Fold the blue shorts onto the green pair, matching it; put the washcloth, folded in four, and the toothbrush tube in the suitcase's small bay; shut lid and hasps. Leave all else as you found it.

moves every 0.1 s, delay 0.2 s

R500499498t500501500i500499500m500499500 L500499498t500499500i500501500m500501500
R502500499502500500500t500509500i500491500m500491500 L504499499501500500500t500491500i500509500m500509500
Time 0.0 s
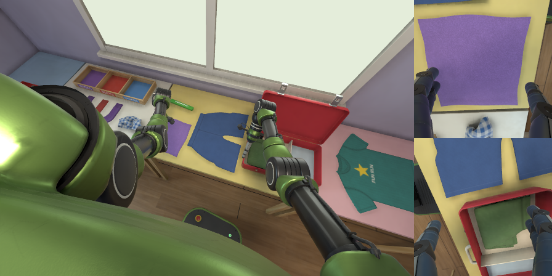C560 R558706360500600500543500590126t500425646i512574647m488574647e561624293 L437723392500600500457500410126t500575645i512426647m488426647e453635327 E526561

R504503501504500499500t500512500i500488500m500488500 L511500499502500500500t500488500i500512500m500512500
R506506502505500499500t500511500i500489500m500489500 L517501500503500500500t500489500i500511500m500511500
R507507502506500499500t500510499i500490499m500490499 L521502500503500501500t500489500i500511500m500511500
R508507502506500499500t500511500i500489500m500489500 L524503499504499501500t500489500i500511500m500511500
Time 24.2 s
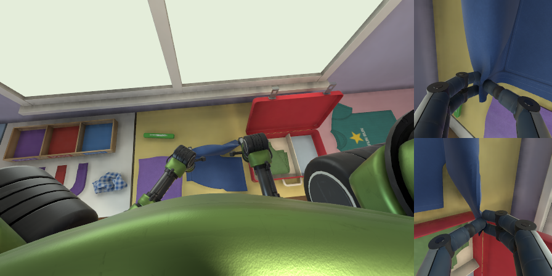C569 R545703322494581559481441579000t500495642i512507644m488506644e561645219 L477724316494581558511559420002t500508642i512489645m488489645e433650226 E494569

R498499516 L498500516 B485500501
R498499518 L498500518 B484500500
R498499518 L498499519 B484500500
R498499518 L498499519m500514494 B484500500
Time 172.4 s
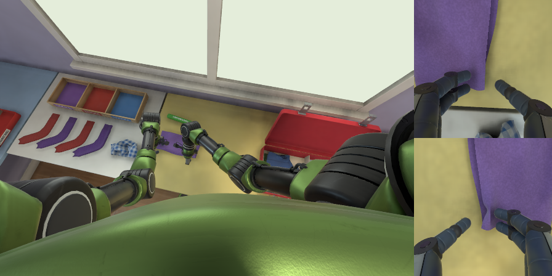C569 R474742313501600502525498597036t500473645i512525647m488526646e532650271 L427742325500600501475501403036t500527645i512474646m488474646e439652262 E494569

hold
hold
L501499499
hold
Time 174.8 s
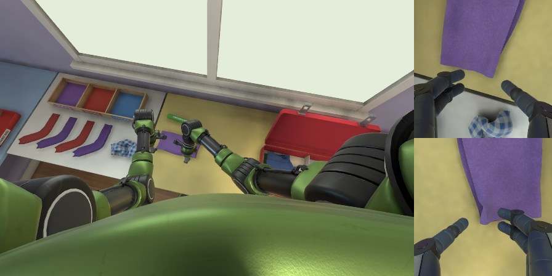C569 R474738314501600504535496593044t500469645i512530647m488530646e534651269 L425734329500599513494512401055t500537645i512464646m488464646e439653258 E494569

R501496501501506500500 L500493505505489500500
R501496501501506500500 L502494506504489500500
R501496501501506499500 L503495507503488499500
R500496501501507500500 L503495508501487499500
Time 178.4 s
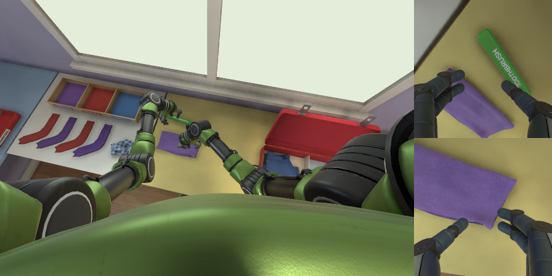C569 R474733324502600500599498515044t500469645i512530647m488530646e542653261 L446730365497600499589503546055t500537645i512464646m488464646e438647275 E494569

R499500502500508500500 L508503505501484500500
R499500502500508500500 L508504504501485500500
R499500501500507501500 L508504504501486499500
R500500501500506501500 L507504504501487499500
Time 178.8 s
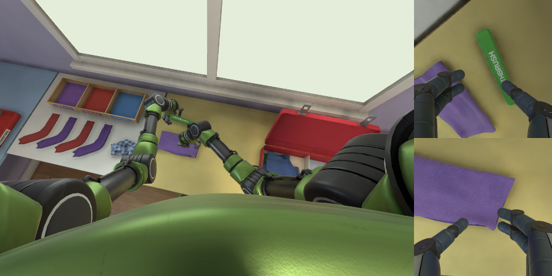C569 R473733325502600500600498504044t500469645i512530647m488530646e543654261 L449731367498600499577503563055t500537645i512464646m488464646e440648275 E494569

R500500501500506501500 L506503504501488500500
R500500501501506500500 L506503503501488500500
R499500501500506500500 L506503503501489500500
R499500501500505500500 L506503503501490500500
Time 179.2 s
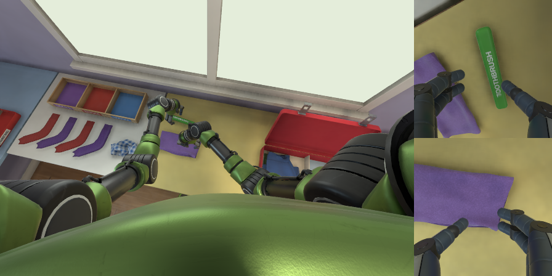C569 R473734326501600500600499495044t500469645i512530647m488530646e543654260 L451733369499600499564502577055t500537645i512464646m488464646e441648275 E494569

R499500501500504500500 L505503503501491500500
R499500501501504500500 L505503502500491500500
R499500501501504501500 L505503501500492499500
R500500500500504501500 L504502502500492500500
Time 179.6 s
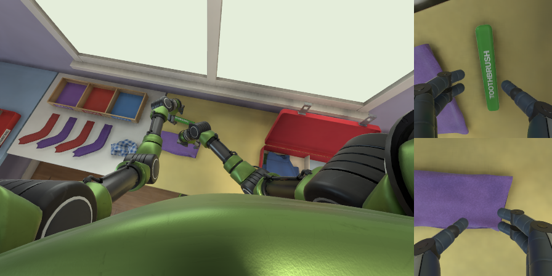C569 R473734326501600500599499489044t500469645i512530647m488530646e543654260 L453734371499600500554501584055t500537645i512464646m488464646e442647275 E494569

R500500500500504500500 L504502501501493500500
R500500500500504500500 L504501502501493500500
R500500500500503500500 L504502501501493500500
R500500500500503500500 L504502501500494500500
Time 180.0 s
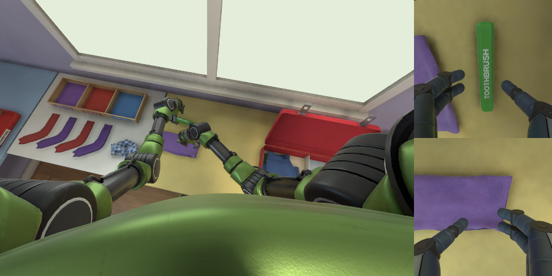C569 R472734327500600500599500485044t500469645i512530647m488530646e543654260 L454735372499600500547501588055t500537645i512464646m488464646e443647276 E494569

R500500500500503500500 L503502501500494500500
R499500500500503500500 L503501501500495500500
L502500500500496500500
hold
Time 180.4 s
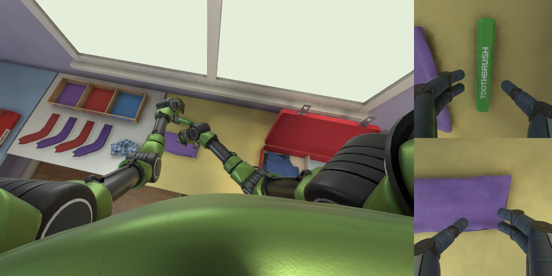C569 R472734327500600500598500480044t500469645i512530647m488530646e543654260 L456737372500600500539500592055t500537645i512464646m488464646e444647276 E494569

hold
hold
L500502499
L500504499
L501507500
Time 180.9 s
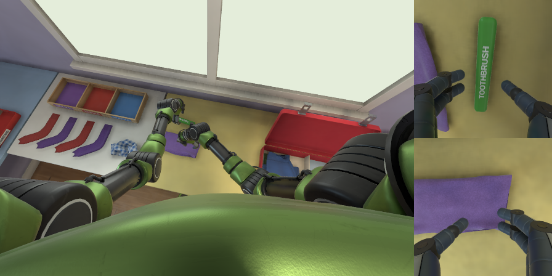C569 R472734327500600500598500479044t500469645i512530647m488530646e543654260 L456737372500600500536500593055t500537645i512464646m488464646e444647277 E494569

L501509500500499500500
L501512500
L501514500
L501514499501499500500
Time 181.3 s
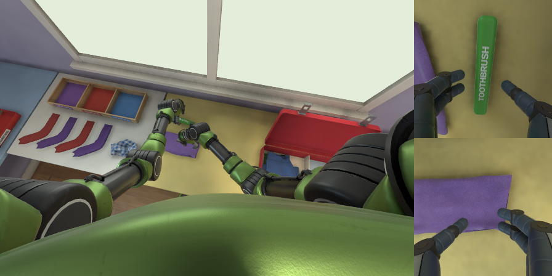C569 R472734327500600500598500479044t500469645i512530647m488530646e543654260 L456739373500600500536500593055t500537645i512464646m488464646e444646278 E494569

L501512499
L501509499
L501506500
hold
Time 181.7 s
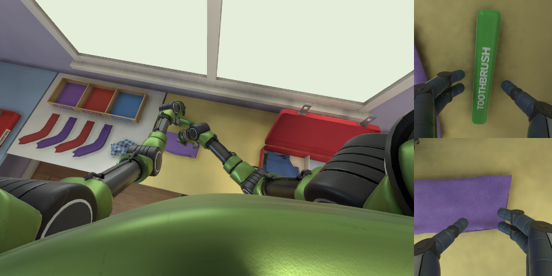C569 R472734327500600500598500479044t500469645i512530647m488530646e543654260 L456744373500600500535500594055t500537645i512464646m488464646e445644282 E494569

hold
hold
Lt500496500i500504500m500504500
Lt500488500i500512500m500512500
hold
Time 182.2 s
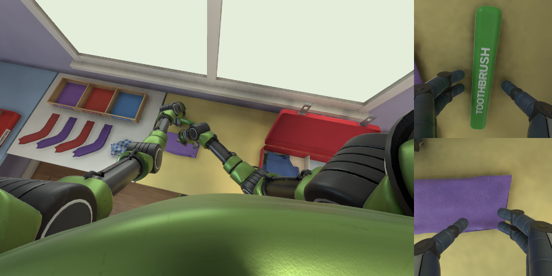C569 R472734327500600500598500479044t500469645i512530647m488530646e543654260 L457746373500600500535500594055t500537645i512464646m488464646e445643284 E494569

Lt500488500i500512500m500512500
Lt500498500i500501500m500501500
Lt500493498i500505499m500505499
Lt500485495i500511497m500511497
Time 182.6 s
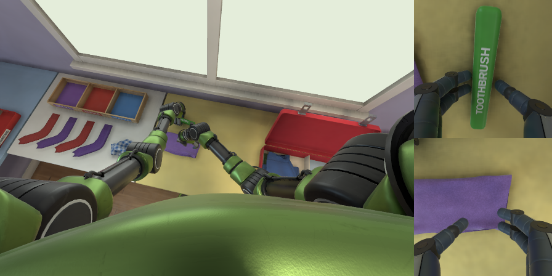C569 R472734327500600500598500479044t500469645i512530647m488530646e543654260 L457746373500600500535500594035t500527645i512474646m488474646e445643284 E494569

Lt500477491i500518494m500518494
Li500518494m500518494
Lm500518494
hold
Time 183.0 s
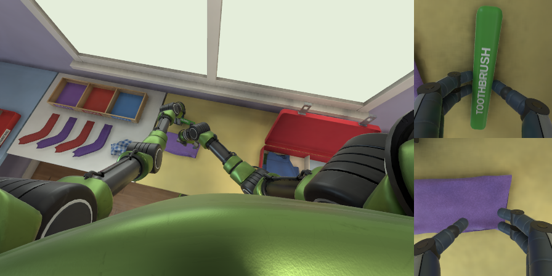C569 R472734327500600500598500479044t500469645i512530647m488530646e543654260 L457746373500600500535500594025t500520644i512478646m488478646e445643284 E494569

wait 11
L500494499
L499488499
L498484498
L497482497500501500500
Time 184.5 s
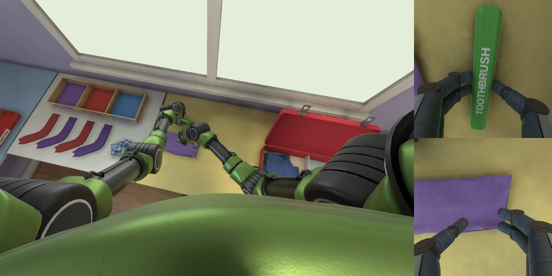C569 R472734327500600500598500479044t500469645i512530647m488530646e543654260 L457745373500600500535500594024t500520644i512479646m488479646e445643283 E494569

L496480498
L495479497500501500500
L492479497500502500500
L489480495500504500500
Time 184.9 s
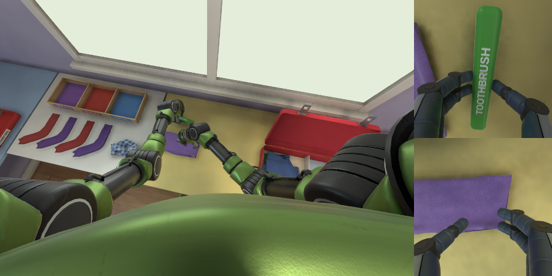C569 R472734327500600500598500479044t500469645i512530647m488530646e543654260 L455739372500600500535500593024t500520644i512479646m488479646e444646278 E494569

L482479494500506500500
L475479492500507500500
L465478489500508500500
L459479485500509500500
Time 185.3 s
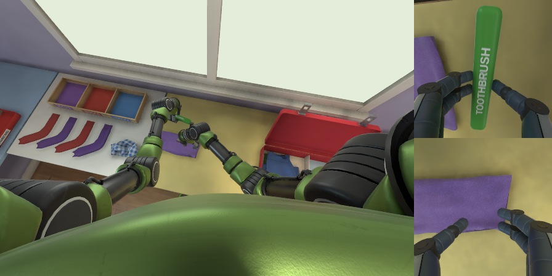C569 R472734327500600500598500479044t500469645i512530647m488530646e543654260 L452733371500600500539500592024t500520644i512479646m488479646e442648273 E494569

L457480480500509500500
L458482474499510500500
R499499500 L466485469499511500500
R497499501 L475488464499512500500
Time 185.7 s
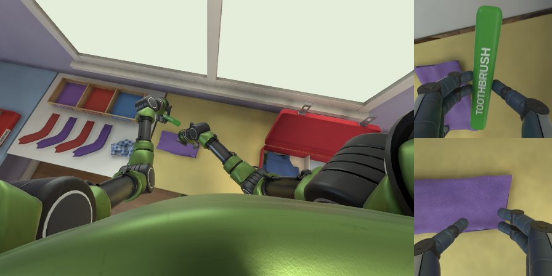C569 R472734327500600500598500479044t500469645i512530647m488530646e543654260 L436725365500600501550499587024t500520644i512479646m488479646e438650267 E494569

R494499501 L482490460500512500500
R492500501500501500500 L485491458500512501500t500482493
R490501502 L486492457500512501500
R489501503 L486493456499512500500
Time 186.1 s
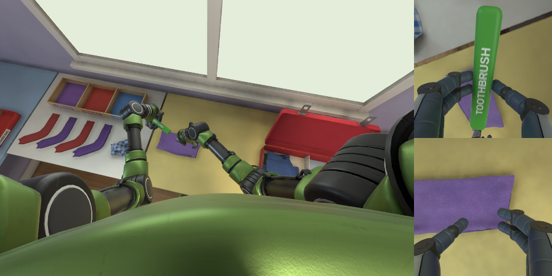C569 R471734328500600500598500479044t500469645i512530647m488530646e542653261 L428721355501600500561499580024t500520644i512479646m488479646e437653257 E494569

R487502504501501501500 L487494456499511500500
R486503504 L487495457499510500500
R485504504500502500500 L489496458499510500500
R485505504500502500500 L490497460500509500500
